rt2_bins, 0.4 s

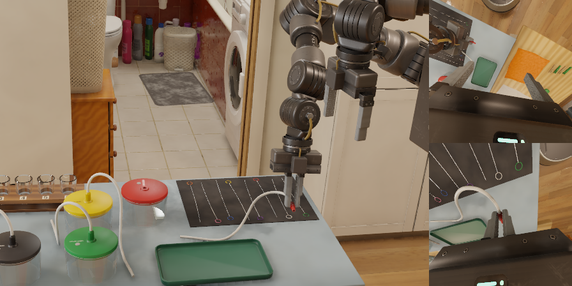R 552 -35 77, 10 23 -97, -96 29 -3, 10. L 548 122 346, 0 0 -100, 0 100 0, 110. Camera 1303 1220 904, -36 -83 -43, -93 37 6

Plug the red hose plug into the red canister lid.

0 136 123 167 97 106 162 255 128 128 128 128 128 128 0
